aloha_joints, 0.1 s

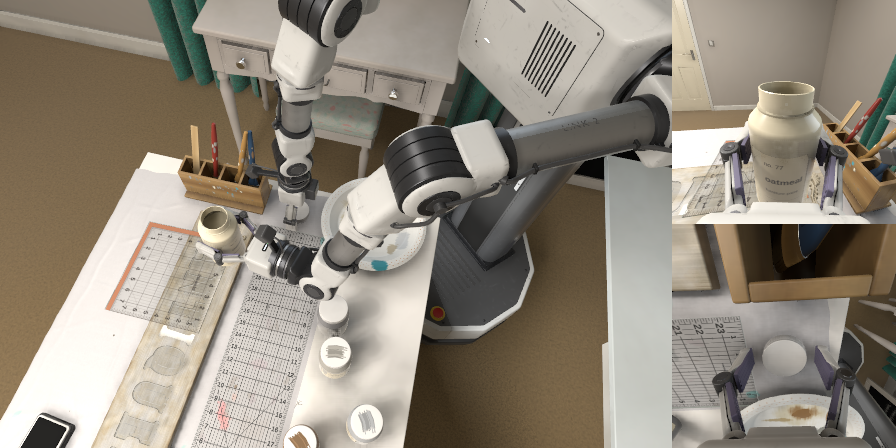R joints 103 -18 97 33 -6 30, 497 -138 12, 0 0 -100, -72 -70 0, 76. L joints 91 -19 71 142 -74 13, 688 -93 181, 57 -82 0, -82 -57 0, 66. Torso joints 737. Camera 717 348 961, -26 -38 -89, -85 52 3
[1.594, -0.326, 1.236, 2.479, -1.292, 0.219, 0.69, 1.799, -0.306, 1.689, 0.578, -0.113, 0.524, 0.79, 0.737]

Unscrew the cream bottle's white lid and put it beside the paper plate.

[1.596, -0.327, 1.240, 2.480, -1.293, 0.218, 0.58, 1.817, -0.312, 1.704, 0.620, -0.117, 0.486, 0.79, 0.738]
